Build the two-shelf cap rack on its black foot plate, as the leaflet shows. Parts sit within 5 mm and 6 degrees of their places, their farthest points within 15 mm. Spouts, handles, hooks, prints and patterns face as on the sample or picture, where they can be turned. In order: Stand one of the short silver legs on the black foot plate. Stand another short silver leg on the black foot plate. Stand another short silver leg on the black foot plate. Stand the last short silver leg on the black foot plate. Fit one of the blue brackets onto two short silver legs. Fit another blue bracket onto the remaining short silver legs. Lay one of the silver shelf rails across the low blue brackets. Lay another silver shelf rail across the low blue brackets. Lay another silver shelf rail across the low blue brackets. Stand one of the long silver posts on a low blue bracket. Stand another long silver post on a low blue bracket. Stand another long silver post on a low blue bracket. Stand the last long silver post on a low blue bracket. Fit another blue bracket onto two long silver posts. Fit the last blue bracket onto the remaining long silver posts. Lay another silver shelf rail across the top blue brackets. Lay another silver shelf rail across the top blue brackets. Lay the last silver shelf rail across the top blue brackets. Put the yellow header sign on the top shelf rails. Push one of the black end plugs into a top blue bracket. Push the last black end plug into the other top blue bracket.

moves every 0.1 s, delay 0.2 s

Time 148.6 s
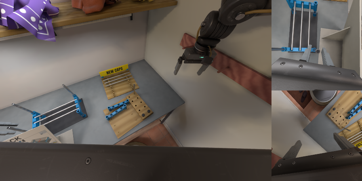C555 R567591334500600500400500502110e615505293 L331644277547586518537500407034e343538231 E501554

L501488498
L503477500501499500500
L517474508501497500503
L535479516500494500500
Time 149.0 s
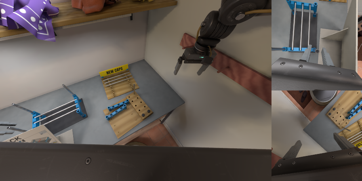C555 R567591334500600500400500502110e615505293 L331641277547587518537500407034e343537231 E501554

L548489523500492500500
L554497527500491500500
L556502529500491500500
L556503529500491500500
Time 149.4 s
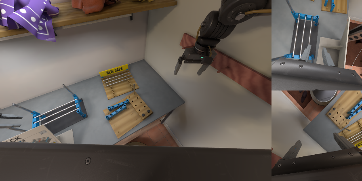C555 R567591334500600501400500502110e615505293 L343633285545586522544500410037e345528226 E501554

L556503529501491500500
L556502528501491500500
L557503528500490500500
L556504529500490500500
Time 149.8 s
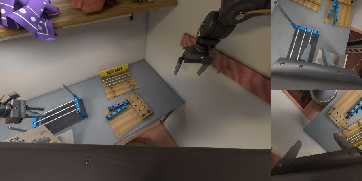C555 R567591334500600500400500502110e615505293 L371634300541587529558500418037e345531226 E501554

L556506529501490500500
L555508528501491500500
L555509529500491500500
L555509529500490500500e518586561
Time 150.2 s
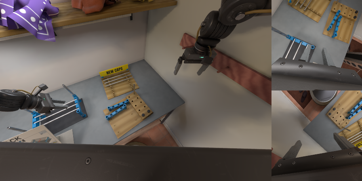C555 R567591334500600501400500502110e614505293 L395636313536587535569500428037e342546234 E501554

L555509529501490500500e530574569
L556509529501491501500e538561574
L557509529500491500500e544541577
L557508529500490500500e547518578
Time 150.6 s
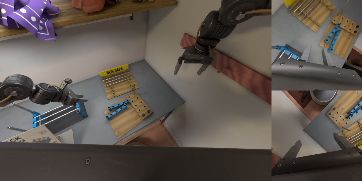C555 R567591334500600501400500502110e615505293 L419639326531586540579500439037e347576254 E501554

L556508528500490500500e551502575
L557508528500490500500e555492572
L556508528500490500500e559487565
L556507528500490501500e564486559
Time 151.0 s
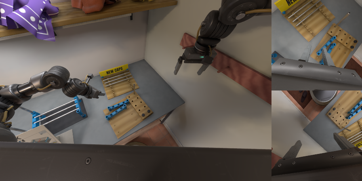C555 R567591334500600501400500502110e615505293 L443643339525586544587500450037e365586285 E501554

L556507527500491501500e566493548
L556508526500491500500e568491540
L557509526500490500500e569494533
L556508527500490500500
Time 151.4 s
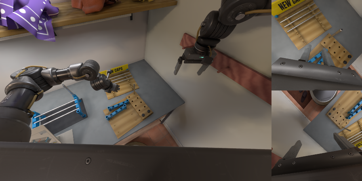C555 R567591334500600500400500502110e614505293 L467646353518587547593501463037e390580310 E501554

L551508524500491499500
L546508521500492499500
L534506514500494500500
L522504508500496500500
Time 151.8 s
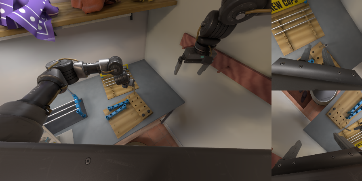C555 R567591334500600501400500502110e614505293 L490650365511586549597501476037e418579321 E501554

L510502502
L502501498
hold
hold
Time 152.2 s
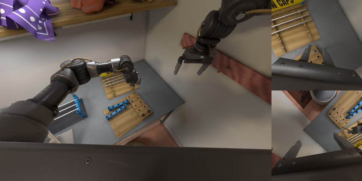C555 R567591334500600500400500502110e614505293 L498651369508587549598501481037e432580322 E501554

hold
hold
L500508497500500499500
L500516497499500499500
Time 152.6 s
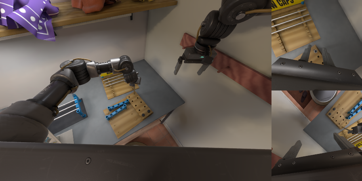C555 R567591334500600500400500502110e615505293 L498651369509586549598501481037e432580322 E501554

L499520497
L499520498
L499518497
L500513497
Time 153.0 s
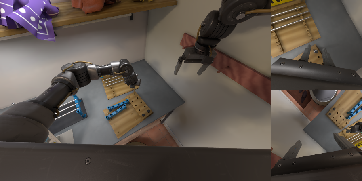C555 R567591334500600500400500502110e615505293 L498658369509587549598500481037e432583321 E501554

L500506498
hold
hold
L500500497500500500463
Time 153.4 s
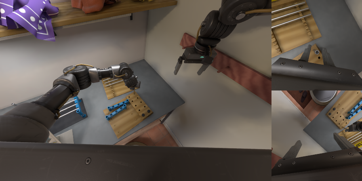C555 R567591334500600500400500502110e614505293 L498662370509587549598500481037e431586320 E501554

hold
hold
hold
hold
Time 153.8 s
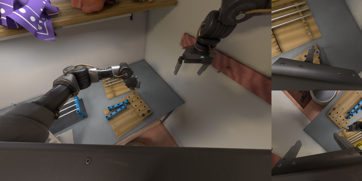C555 R567591334500600500400500502110e615505293 L498662369510587549598500481012e431586320 E501554

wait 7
L499490497
L499479496
L494473495
L487472491
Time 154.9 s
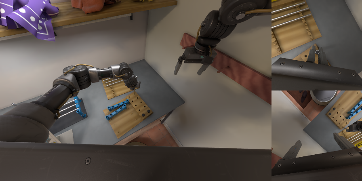C555 R567591334500600500400500502110e615505293 L498661369510587549598500481011e431586320 E501554

L471477483500499500500
L455483477e459478500
L446488473e453469498
L443487471e450466494
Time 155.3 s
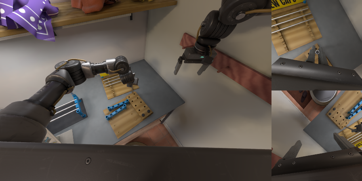C555 R567591334500600500400500502110e614505293 L491650366510586549598500481011e424580321 E501554

L444488470499499500500e450473488
L445487471e449482482
L446488471499498501500e449489479
L445487471e449491473
